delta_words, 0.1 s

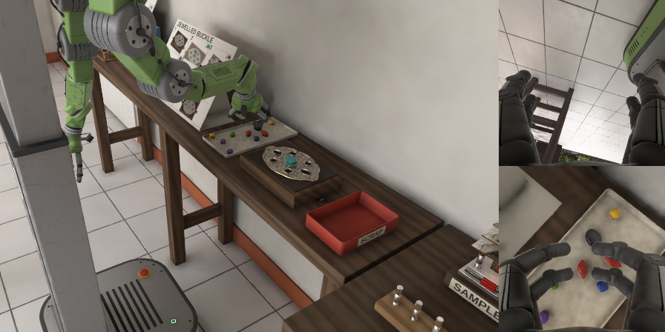R 23 647 1322, 11 84 52, 98 0 -22, 23, tips 18 -20 131, 18 19 131, -18 20 131, -18 -19 131. L -651 887 1360, -33 94 -12, 72 17 -67, 126, tips 18 74 147, 18 -74 147, -18 -74 147, -18 74 147. Base. Camera 1478, 2 53 85, 100 -3 0

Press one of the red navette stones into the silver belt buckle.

R down 7 near 1 tipaway 0t500500499i500500500m500500500r500500500 L right 0r500500500
